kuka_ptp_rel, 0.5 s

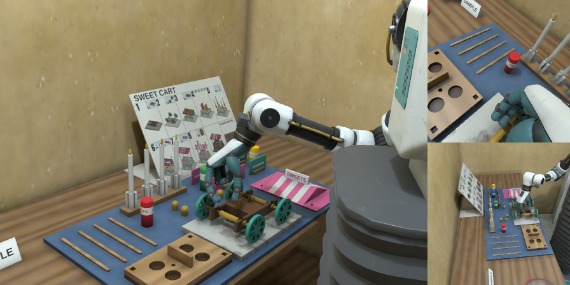R joints -8 28 121 36 -82 30, 368 -267 121, -20 34 -92, 96 -10 -25, 30, tips 15 24 125, 23 70 125, 6 69 126, -10 40 66, -21 39 60. Torso joints 432. Base. Camera 219 711 617, 17 -92 -34, -98 -20 3

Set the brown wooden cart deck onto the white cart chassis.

PTP_REL {A1 6.78, A2 -9.38, A3 -5.21, A4 2.80, A5 -3.34, A6 -24.18}
GRIP(30.1)
